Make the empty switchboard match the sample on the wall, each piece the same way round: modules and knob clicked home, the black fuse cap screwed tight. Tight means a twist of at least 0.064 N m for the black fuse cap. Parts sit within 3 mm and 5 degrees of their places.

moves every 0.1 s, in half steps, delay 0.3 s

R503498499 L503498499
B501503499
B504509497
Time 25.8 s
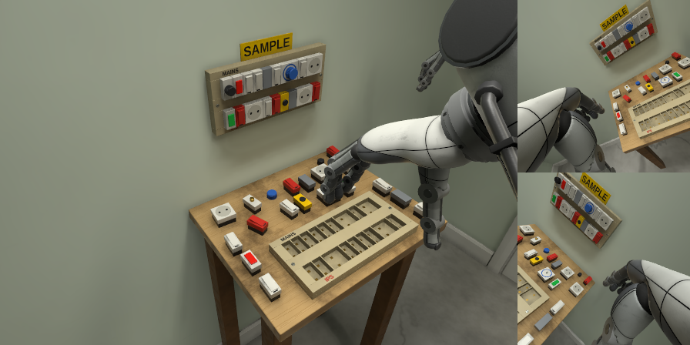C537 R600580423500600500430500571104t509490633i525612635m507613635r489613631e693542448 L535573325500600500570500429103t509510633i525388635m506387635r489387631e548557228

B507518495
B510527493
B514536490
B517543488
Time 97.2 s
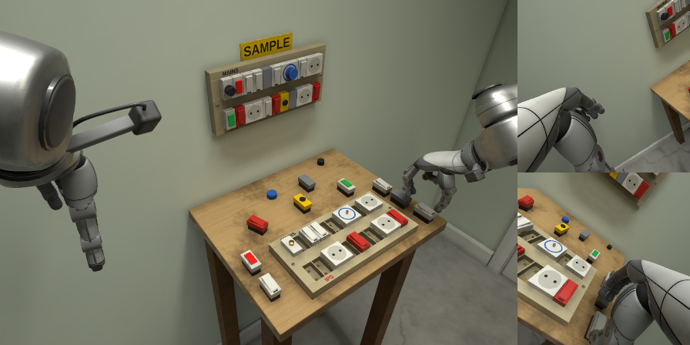C537 R592635399499600500445500584054t513516634i525585635m507586635r489545568e683550396 L447573321500600500556500417103t509510633i525388635m506387635r489387631e440558224

hold
hold
hold
R501516498e485506510
R500532496
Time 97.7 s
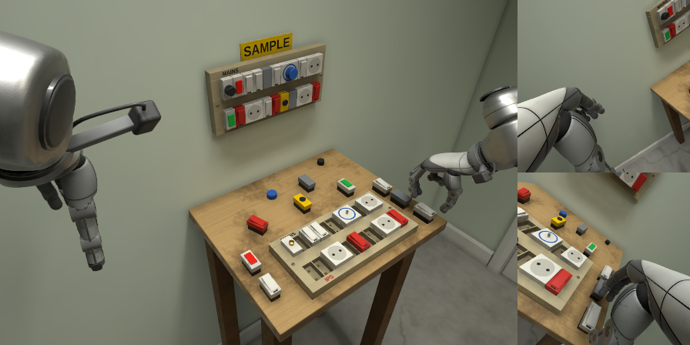C537 R595637401499600500445500583053t513516634i525585635m507585635r489543571e689549392 L447573321500600500556500417103t509510633i525388635m506387635r489387631e440558224

R501532498
R501522498
hold
R502502496
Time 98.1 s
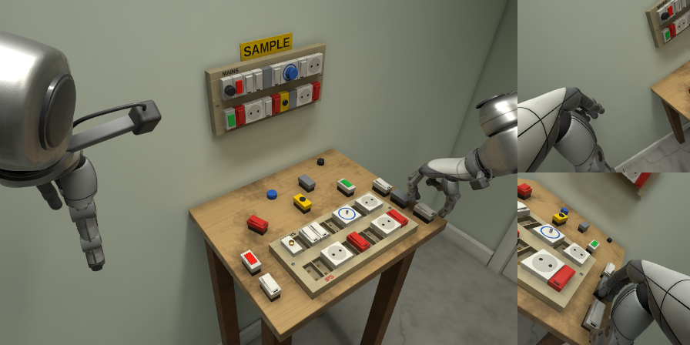C537 R595641400500600500445500583053t513516634i525585635m507585635r489543571e687550393 L447573321500600500556500417103t509510633i525388635m506387635r489387631e440558224

hold
hold
Rt500502500i500498500m500499500
R502502501t501505500i500495500m500495500
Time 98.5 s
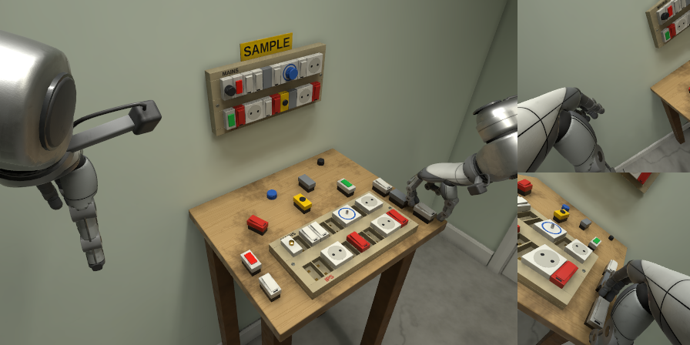C537 R595643400499600500445500583053t513516634i525585635m507585635r489543571e686552395 L447573321500600500556500417103t509510633i525388635m506387635r489387631e440558224

hold
R501500498t501504500i500495500m500496500
Rt501504500i500495500m500496500
R501498498t500499500i501500500m500495500
R501494498t500506499i500497499m499498499
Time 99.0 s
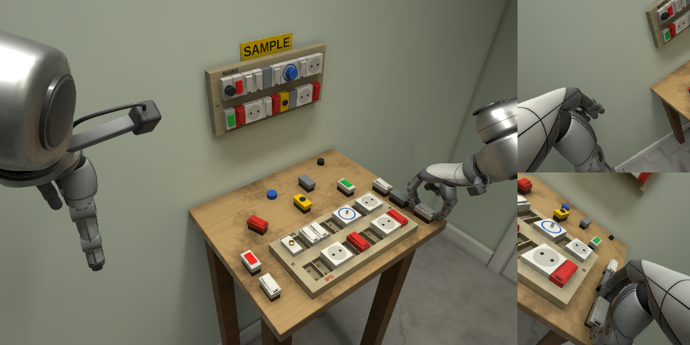C537 R595644400499600500445500583045t514520634i525581635m507581635r489543571e686552395 L447573321500600500556500417103t509510633i525388635m506387635r489387631e440558224

R501488498t501519496i499492498m499493498r500501497
R498468499t503532492i498486497m499488496r500500497
R490450497t503532491i498485497m500486496r500500497
R464440492t503532491i498483496m500484495r500500497
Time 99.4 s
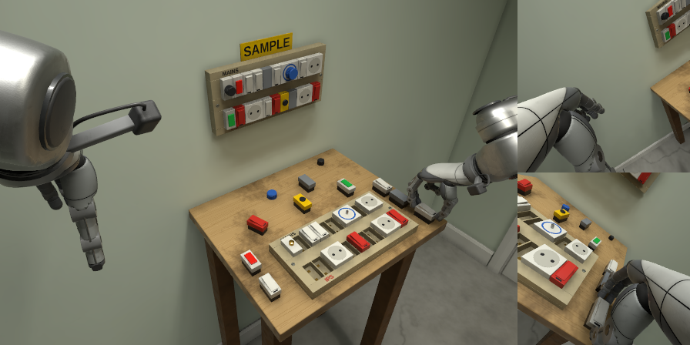C537 R595643400499600500445500583043t514520634i526579635m507579635r489543571e686552395 L447573321500600500556500417103t509510633i525388635m506387635r489387631e440558224

R437440486t503532491i498482496r500500497
R417454485t503532491r500500497
R409472483t503532490r500501497e396508562
R405486483t503533490m499485495r500501497
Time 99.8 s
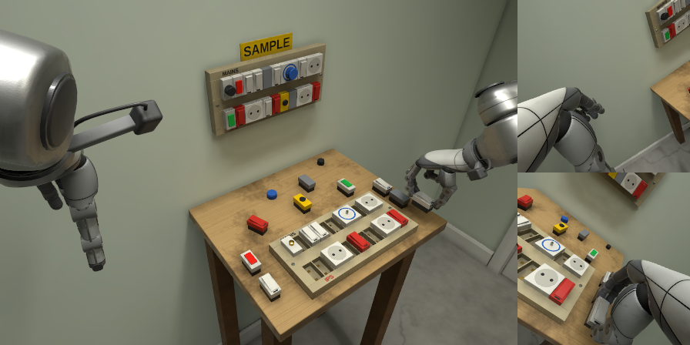C537 R590632399499600500445499583040t514522634i525579635m507579635r489544567e685549395 L447572321500600500556500417103t509510633i525388635m506387635r489387631e440558224

R403492482501498498500t503533490r500501497
R404498480t502532490r500501498
R404502480t502532490i499483496r500501498
R404510480t502532490r500501499
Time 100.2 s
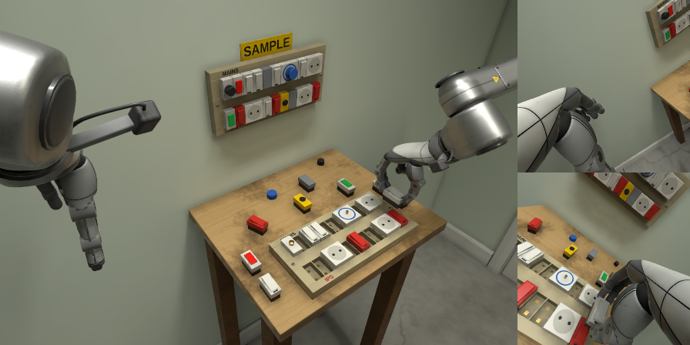C537 R569627396500600500445500583040t514522634i525578635m507579635r489545563e664551407 L447573321500600500556500417103t509510633i525388635m506387635r489387631e440558224

R409516483t502532490r500501499
R430516487t502532490
R455512491501500503500t502532490
R480506494t502532490
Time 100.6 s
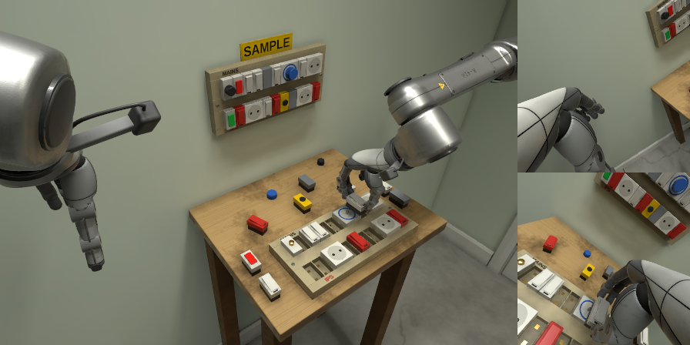C537 R545629391501600500444501583040t514522634i526578635m507579635r489546560e632557415 L446573321500600500556500417103t509510633i525388635m506387635r489387631e440557224

R497502496t502532490
Rt502532490
Rt502532490
R504502502t502532490
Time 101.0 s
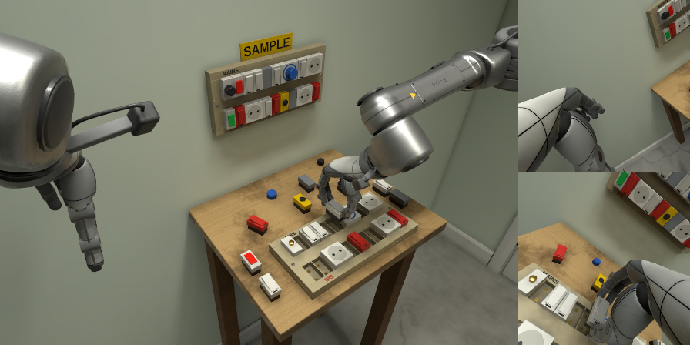C537 R539631390500600500444500583040t514522634i526578635m507579635r489546560e624560415 L446573321500600500556500417103t509510633i525388635m506387635r489387631e440557223

R504522500498502504500t502532490
R507540499497502505500t502532490
R507538499497502505500t502532490
R504526500t502532490
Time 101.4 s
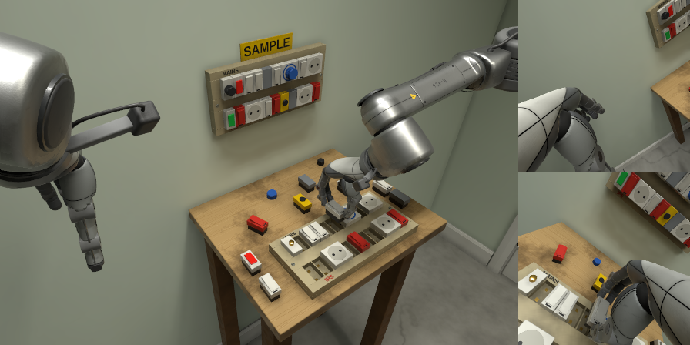C537 R539632390500600500444500583040t514522634i526578635m507579635r489546560e625560415 L446573321500600500556500417103t509510633i525388635m506387635r489387631e440557223

R503520499t502532490
R503522499t502532490e492510502
R503524499t502532490
R503524499t502532490
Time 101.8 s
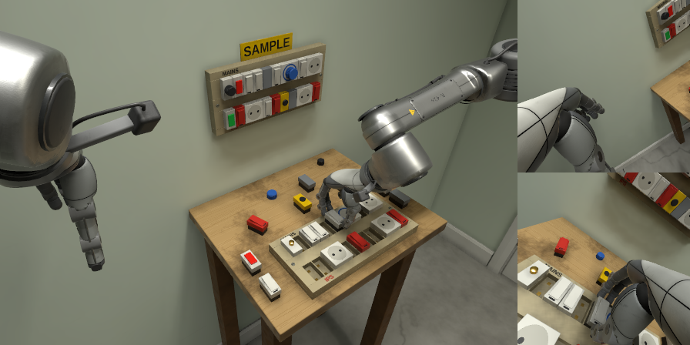C537 R539639390497600498445500584040t514522634i526578635m507579635r489546560e626566416 L447573321500600500556500417103t509510633i525388635m506387635r489387631e440557223

R504522500t502532490
Rt503532490
Rt503532490
Rt503532491
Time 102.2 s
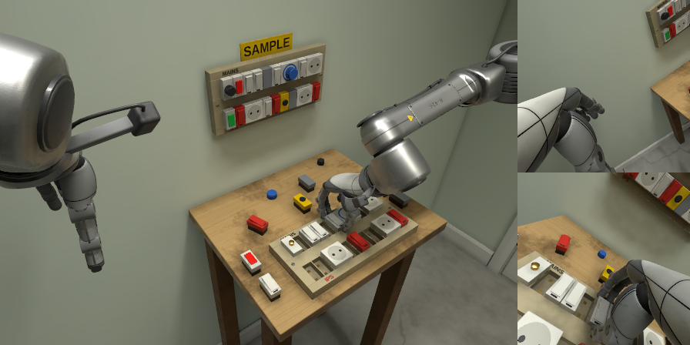C537 R539642390497600499445500584040t514522634i526578635m507578634r489546560e625567415 L447573321500600500556500417103t509510633i525388635m506387635r489387631e440558224

Rt502525494i498488497m499489497
R504508500t501509499i499496499m500496499
R504500500t500499500i500501500m500500501
Rm500501500
R504496500i500501500
R504476502501500498500t500500499i500501500m500501500
R500458513t500498500i500503500m500503500
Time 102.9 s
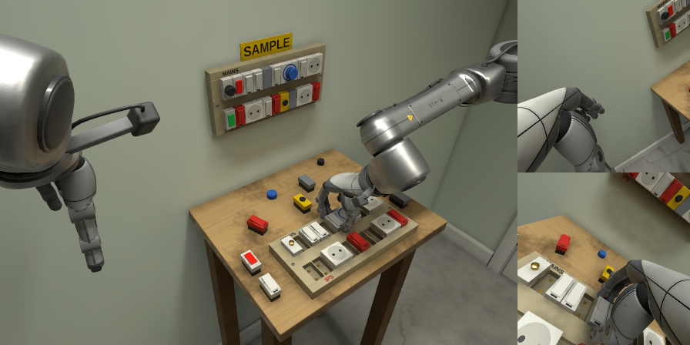C537 R539642390497600498445500584042t514521634i526579635m507579635r489546560e625566416 L446573321500600500556500417103t509510633i525388635m506387635r489387631e440558224

R488462548t499494500i500506500m500507500r500499503
R477480585501500498500i500507500m500508500r500499506
R471492605m500504500r500499507
R471498609r500499506
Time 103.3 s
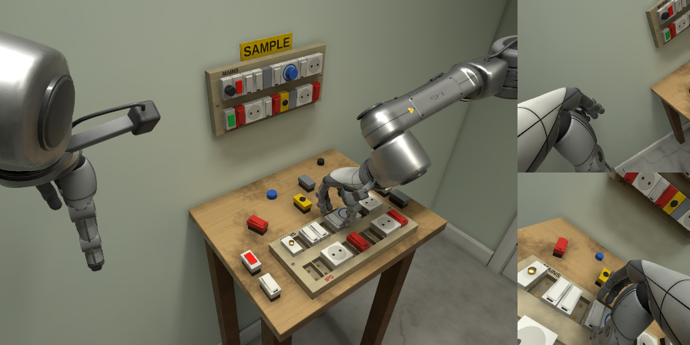C537 R539637392498600499445500584045t514519633i526581635m507581635r489546560e626563415 L446573321500600500556500417103t509510633i525388635m506387635r489387631e440558224

R472502607502498501500r500498505
R473504601
R479506582503500499500r500499502
R488508557t500500501m500501501
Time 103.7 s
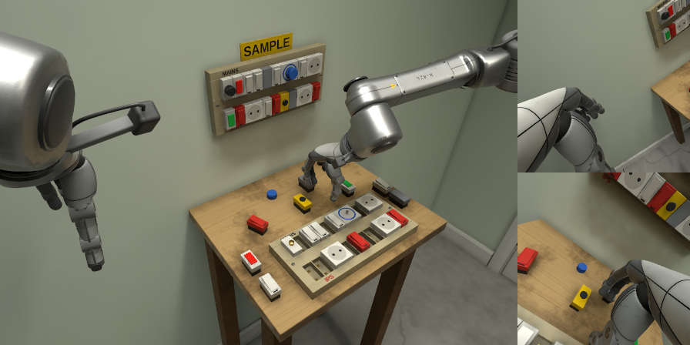C537 R533635413500600499445501584058t513514633i526588635m507588635r489545568e629561415 L446573321500600500556500417103t509510633i525388635m506387635r489387631e440558224

R495506527
hold
R503500499
hold
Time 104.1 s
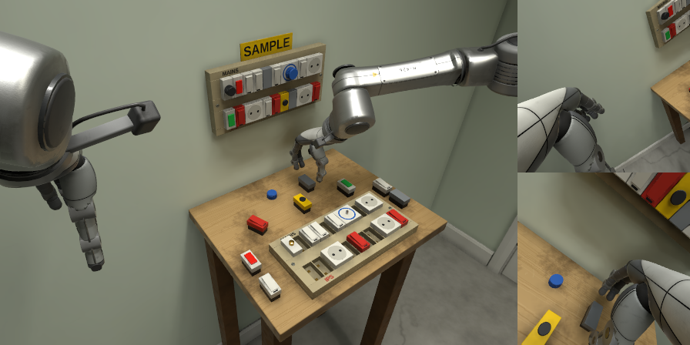C537 R528636431501600499445501583058t513513634i526588635m507588635r489543571e627563415 L446573321500600500556500417103t509510633i525388635m506387635r489387631e440558223

R503502499t500502500i499498501m500498500
R503522499t501505500i499495501m500495500
R503540499i500495500m500494500
R503534499t501504500i500494500m500494500
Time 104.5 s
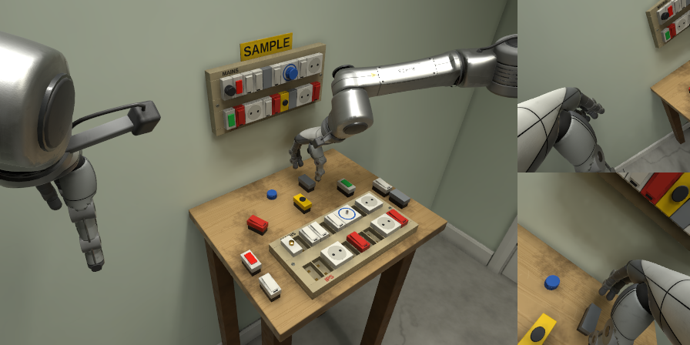C537 R527637432500600500445500583059t512513634i526588635m507589636r489543571e627564415 L447573321500600500556500417103t509510633i525388635m506387635r489387631e440558223

R503518499t501504500i500494500m500494500
Rt501504500i500494500m500494500
Rt501504500i500493500m500494500
Rt500507499i500496499m500497499
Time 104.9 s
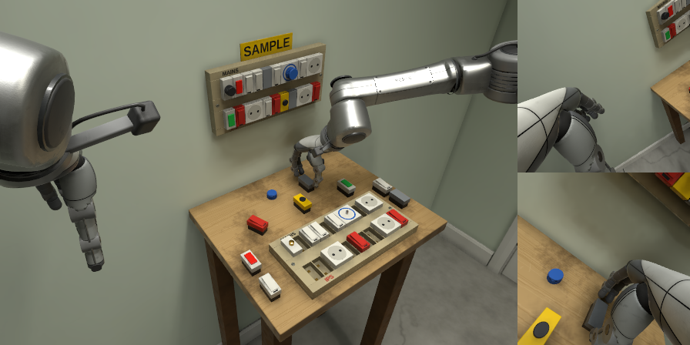C537 R527643432501600500445500583048t513518634i526582636m507582636r489543571e626567416 L446573321500600500556500417103t509510633i525388635m506387635r489387631e440558223

R502498501t502520496i499491498m499492497r500501498
R502494501t503532491i498486496m499487495r500500497
R503488499t503534490i498484495m499485494r500500497
R503468495t503534490i498481495m499483494r500500497
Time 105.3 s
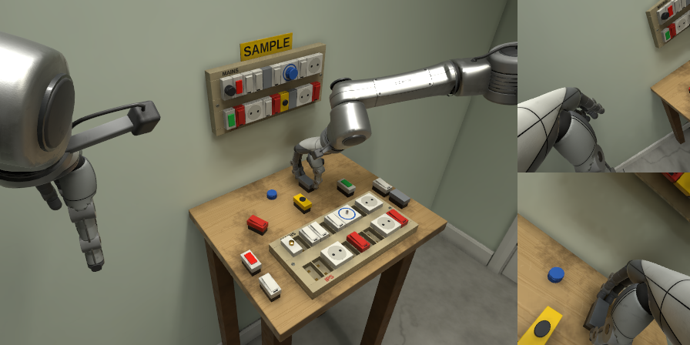C537 R527644432500600500445500583043t513519635i526577636m507578636r489543571e626567416 L447573321500600500556500417103t509510633i525388635m506387635r489387631e440558223

R504450488t503534490r500500497
R506440463t503534490r500500497
R510440435t503534489r500501497
R514452419500498500500t503534489r500501497
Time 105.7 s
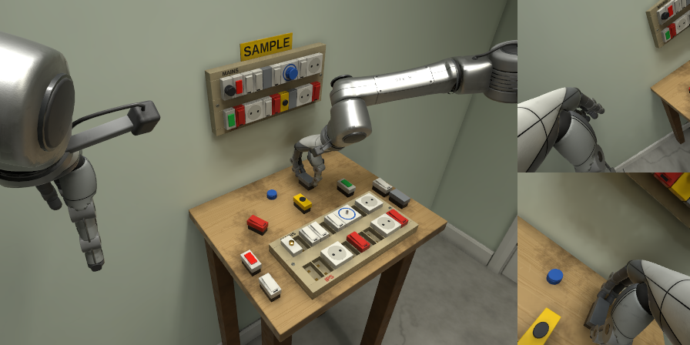C537 R527641431500600500445500583040t514521634i526577635m507578635r489544567e626566416 L446573321500600500556500417103t509510633i525388635m506387635r489387631e440558223

R514468410t503534489r500501497
R515486404t503534490
R515498401t503534490r500501498
R515510401t503534490
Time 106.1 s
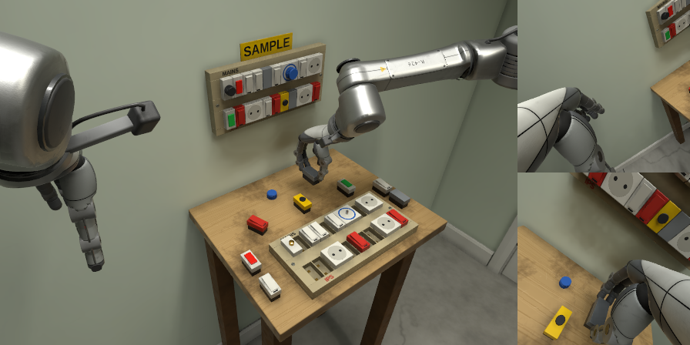C537 R529629420499600501445499583040t514521634i526577636m506577635r489544563e628558415 L446573321500600500556500417103t509510633i525388635m506387635r489387631e440558223

R514518406t503534490r500502499
R513518425t503534490
R510516448t503534490
R507508474t503534490
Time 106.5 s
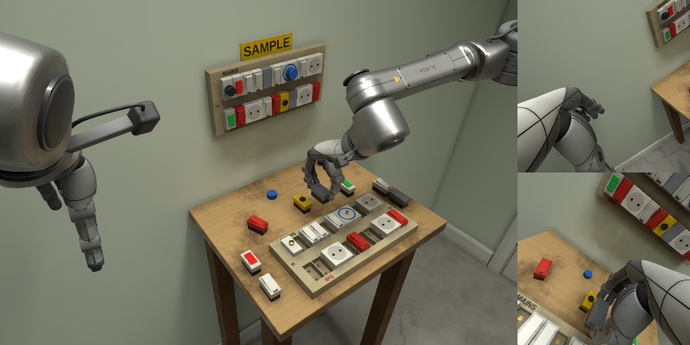C537 R532628396499600501444499583040t514521634i526577636m506577635r489546561e621558415 L446573321500600500556500417103t509510633i525388635m506387635r489387631e440558224

R505502491t502534490
Rt502534490
Rt502534490
R501502498t502534490
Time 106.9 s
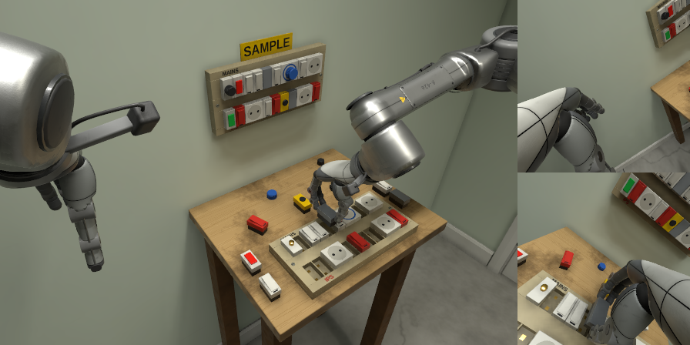C537 R534631387500600501444499583040t514521634i526577636m506577635r489547560e617559415 L446573321500600500556500417103t509510633i525388635m506387635r489387631e440558224

R503522499499502502500t502534490
R504540500498502504500t502534490
R504538500t502534490
R503528499t502534490
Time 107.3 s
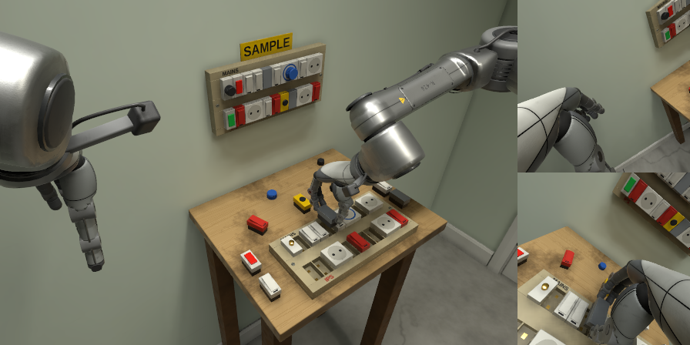C537 R534632387500600500444500583040t514521634i526577636m506577635r489547560e617560415 L446573321500600500556500417103t509510633i525388635m506387635r489387631e440558224

R503522499t502534490
R503520499t502534490
R503520499t502534490m500484495
R503518499t502534490
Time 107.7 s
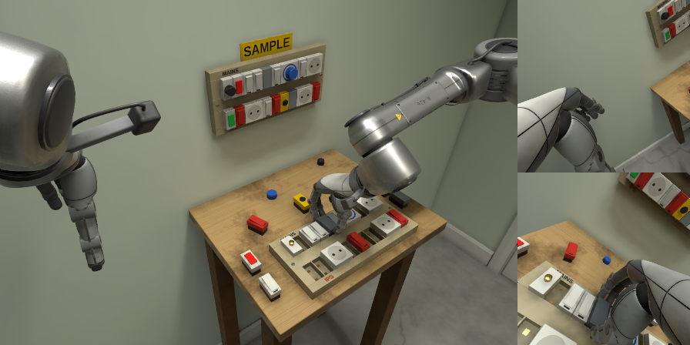C537 R534640387499600499445500583040t514521634i526577636m506577635r489547560e617565415 L447573321500600500556500417103t509510633i525388635m506387635r489387631e440558224

R503520499t502534490
Rt503534490
Rt503534490
Rt503534490
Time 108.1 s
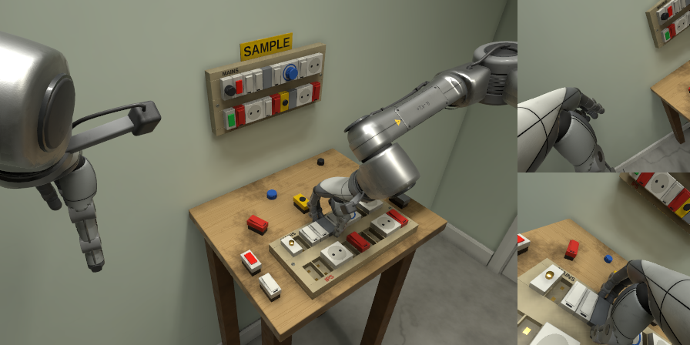C537 R534642387498600499445499583040t514521634i526577635m507577635r489547560e617567415 L447573321500600500556500417103t509510633i525388635m506387635r489387631e440558224

R503516499t502526494i499486497m499487496
R503510499t501509499i500495499m500496499
R503502499t500499500i500501500m500501500
R504500497
R503496499i500501500m500501500
R502480505t500500499i500501500m500501500
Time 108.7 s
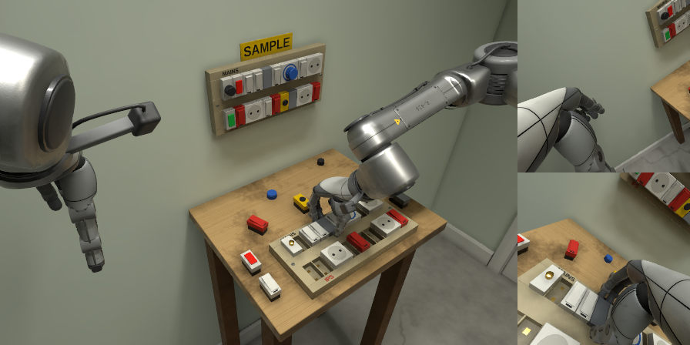C537 R534642387499600499445500584041t514521634i526577635m507577635r489547560e617567415 L447573321500600500556500417103t509510633i525388635m506387635r489387631e440558224

R496464516t500498500i500503500m500503500
R482456542t499496500i500507500m500506500r500499503
R470462568501498498500t499494500i500508500m500508500r500497506
R464484583t499496500r500497507
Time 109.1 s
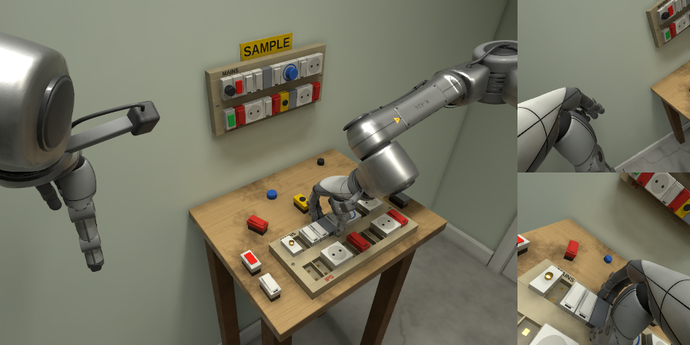C537 R534640387499600499445500583045t513518634i526579636m507579635r489547560e617566415 L446573321500600500556500417103t509510633i525388635m506387635r489387631e440558224

R463506582t500499500r500498507
R471516566
R483516545502500501500r500500503
R493510521
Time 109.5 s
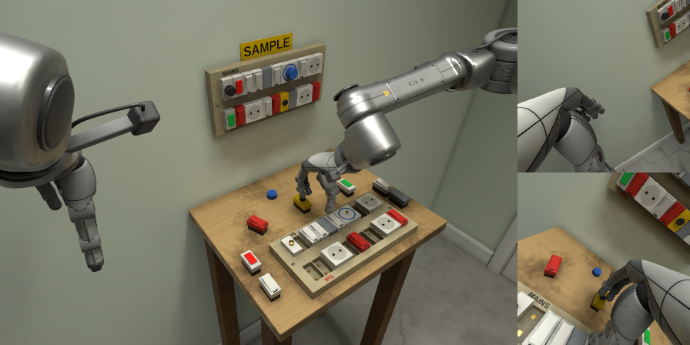C537 R527633401500600500444500583058t512513634i526587636m507587635r489544566e619561415 L446573321500600500556500417103t509510633i525388635m506387635r489387631e440558224

hold
hold
hold
R503522499t500502500i500498500m500498500
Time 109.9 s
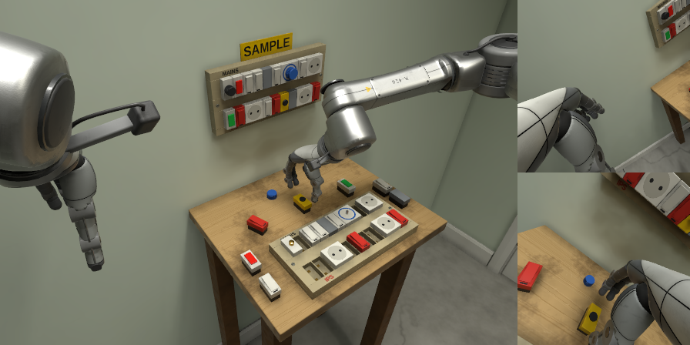C537 R522637411500600500444500583059t512513634i526588635m507588635r489544571e618563415 L446573321500600500556500417103t509510633i525388635m506387635r489387631e440558223

R503542499t501505500i500495500m500495500
R502536501
R501518498t501505500i500495500m500495500
Rt501504500i500495500m500495500
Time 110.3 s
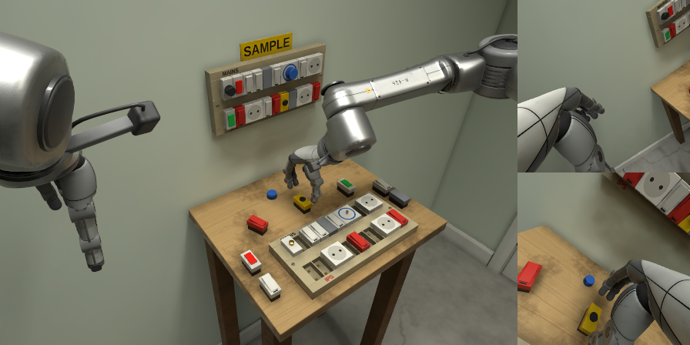C537 R522638411500600500444500583058t513514634i526587636m507588635r489544571e618564415 L447573321500600500556500417103t509510633i525388635m506387635r489387631e440558223

Rt501504500i500495500m500495500
Rt501503500i500494500m500495500
Rt500501500i500499500m499500500
R504494502t501513498i499494499m500495499r500500499
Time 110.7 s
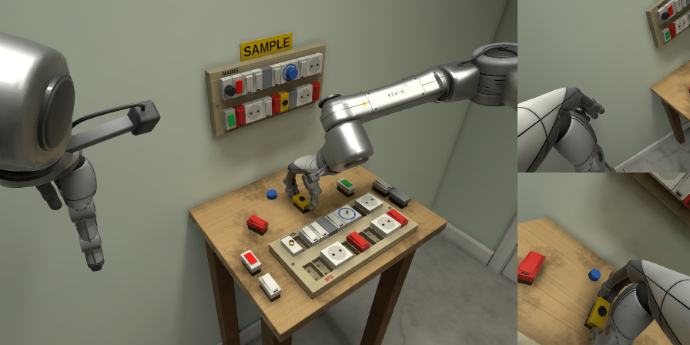C537 R522644411500600500444500583045t513519634i526581636m507581635r489544571e617567415 L446573321500600500556500417103t509510633i525388635m506387635r489387631e440558223

R504488500t502526494i498489497m500490496r500500497
R505468496t503533491i498484496m500485495
R509450491t503532491r500500497
R526440473t503533491i498482496m499484495r500500497
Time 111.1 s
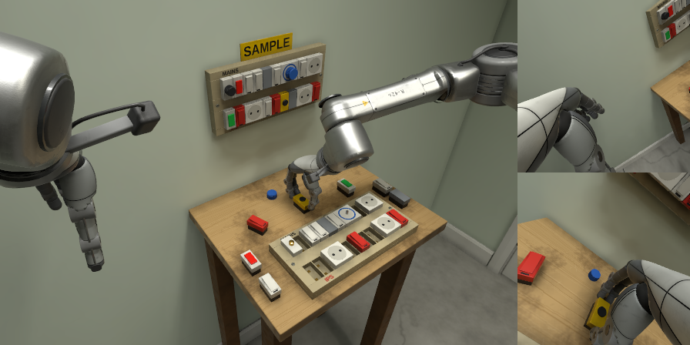C537 R522643411500600500444500583043t514520634i526579636m507579635r489544571e617567415 L446573321500600500556500417103t509510633i525388635m506387635r489387631e440558223

R547440455t503533491r500500497
R560452439t503533491r500500497
R567468434t503533490r500501497
R569486430t503533490r500501497
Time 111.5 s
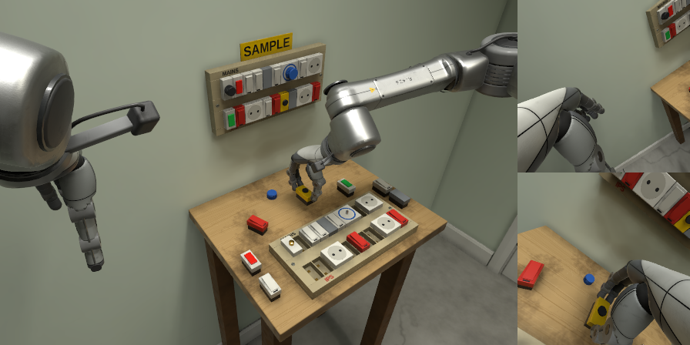C537 R525634409500600500444499583040t514522634i526578635m507578635r489544567e620562415 L446573321500600500556500417103t509510633i525388635m506387635r489387631e440558223

R570500429t503533490
R570512429t503533490r500501498e512496499
R567518434t503533490
R553518447t503533490r500501499
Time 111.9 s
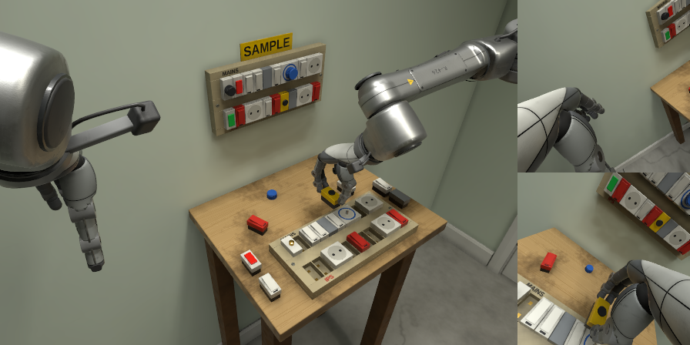C537 R538627395499600501444499583040t514522634i526578636m507578635r489544563e628556415 L447573321500600500556500417103t509510633i525388635m506387635r489387631e440558223

R538516464t502533490r500501499
R520510479t502533490
Rt502533490
Rt502533490
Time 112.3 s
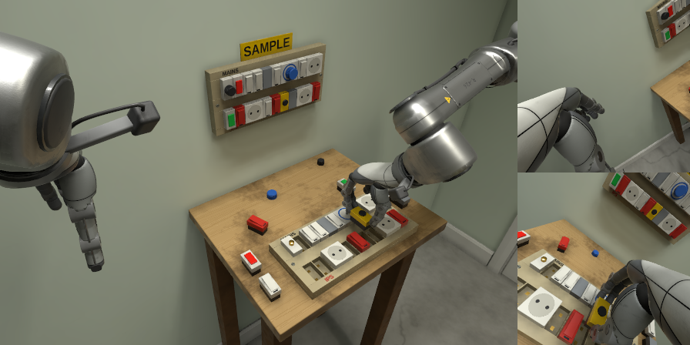C537 R552630381499600501444499583040t514522634i526578636m507578635r489546561e630556415 L447573321500600500556500417103t509510633i525388635m506387635r489387631e440557223

Rt502533490
R504502500t502533490
R504520500497500501500t502533490
R504540497495500504500t502533490
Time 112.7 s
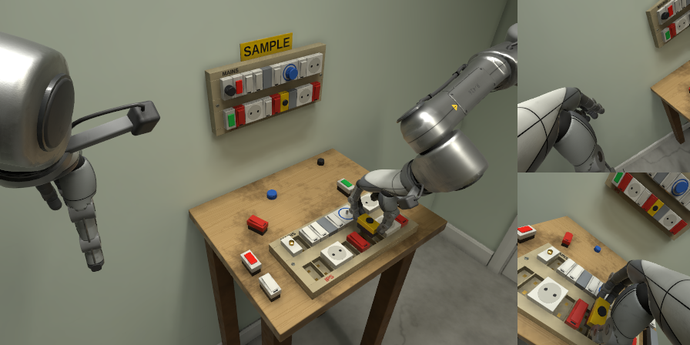C537 R554631379500600500444500583040t514522634i526578636m507578635r489546560e629557415 L446573321500600500556500417103t509510633i525388635m506387635r489387631e440557223

R504538497t502533490
R503526499t502533490
R503522499t502533490
R504522497t502533490
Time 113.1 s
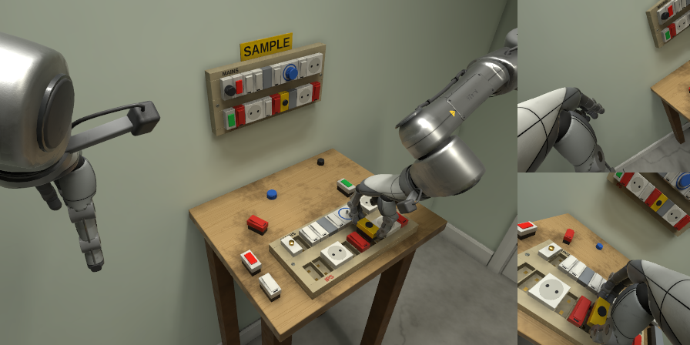C537 R554636379499600498444501583040t514522634i526578636m507578635r489546560e630561415 L446573321500600500556500417103t509510633i525388635m506387635r489387631e440557223

R503524499t502533490
R503524499500500500500t502532490
R503520499t502532490
Rt503533490
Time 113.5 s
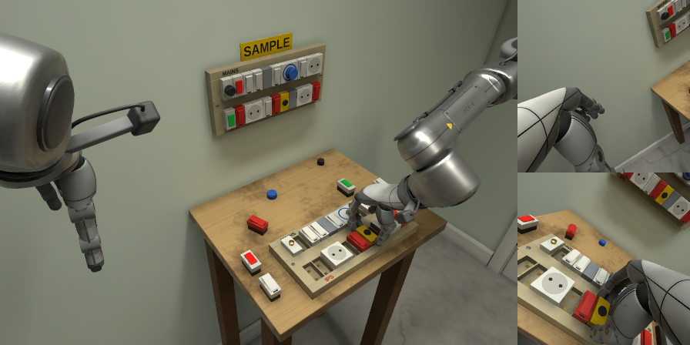C537 R554640379498600498444500583040t514522634i526578636m507578635r489546560e630565415 L447573321500600500556500417103t509510633i525388635m506387635r489387631e440557223

Rt503533490
Rt503533490
Rt502525494i499487497m499488497
R504508500t501509499i500496499m500496499
R504500500t500499500i500501500m500501500
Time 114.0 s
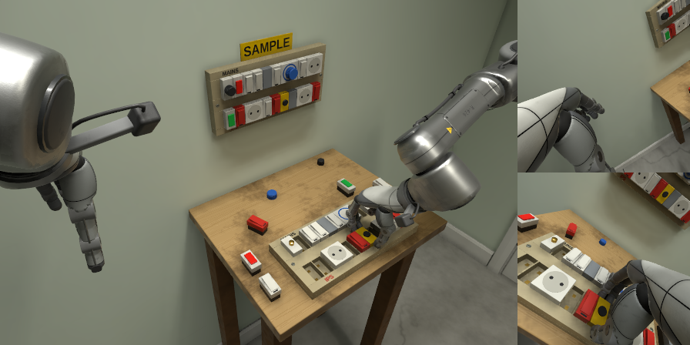C537 R554642379497600499445499583040t514521634i525577636m507577635r489546560e630566416 L447573321500600500556500417103t509510633i525388635m506387635r489387631e440557224

hold
R505496498500500500500i500501500m500501500
R510482503502500501500t500500499i500501500m500502500
R518468512504502502500t500498500i500503500m500503500
R536464531505502503500t499495500i500507500m500507500r500499503
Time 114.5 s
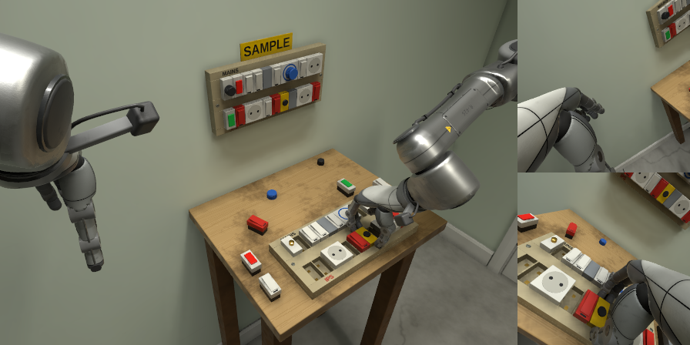C537 R554641379498600499444500583044t513519634i526579636m507578635r489546560e630566416 L446573321500600500556500417103t509510633i525388635m506387635r489387631e440558224

R555470550507500504500t499494500i500508500m500508500r500498506
R565478560507500504500t499496500r500498508
R567486561508502502500r500498507
R567496561508502502500
